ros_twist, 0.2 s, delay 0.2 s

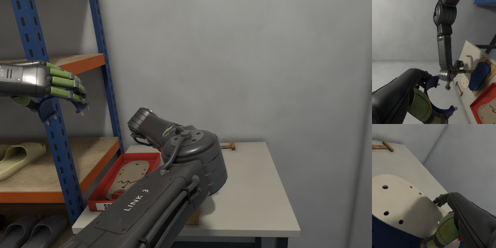R 633 -174 888, 4 -4 -100, 51 -86 5, 88, tips 15 -4 124, 24 101 125, 6 98 125, -10 43 56, -22 42 51. L 433 40 1161, 78 5 -62, -23 95 -20, 84, tips 15 4 124, 20 -97 126, 3 -95 125, -12 -92 122, -28 -93 108. Base. Camera -15 -421 1299, 88 34 -33, 33 -94 -8

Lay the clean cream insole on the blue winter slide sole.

right_twist: {linear: {x: -0.004, y: 0.085, z: -0.064}, angular: {x: -0.02, y: -0.03, z: -0.48}}
right_gripper: {position: 0.073}
right_thumb: {thumb_x: 0.000, thumb_y: 0.000, thumb_z: 0.000}
right_index: {index_x: 0.000, index_y: 0.000, index_z: 0.000}
right_middle: {middle_x: 0.000, middle_y: 0.000, middle_z: 0.000}
right_ring: {ring_x: 0.000, ring_y: 0.000, ring_z: 0.000}
right_little: {little_x: 0.000, little_y: 0.000, little_z: 0.000}
left_twist: {linear: {x: 0.000, y: 0.002, z: 0.000}, angular: {x: 0.00, y: 0.00, z: 0.00}}
left_gripper: {position: 0.070}
left_thumb: {thumb_x: 0.000, thumb_y: 0.000, thumb_z: 0.000}
left_index: {index_x: 0.000, index_y: 0.000, index_z: 0.000}
left_middle: {middle_x: 0.000, middle_y: 0.000, middle_z: 0.000}
left_ring: {ring_x: 0.000, ring_y: 0.000, ring_z: 0.000}
left_little: {little_x: 0.000, little_y: 0.000, little_z: 0.000}
cmd_vel: {linear: {x: 0.000, y: 0.000}, angular: {z: 0.00}}
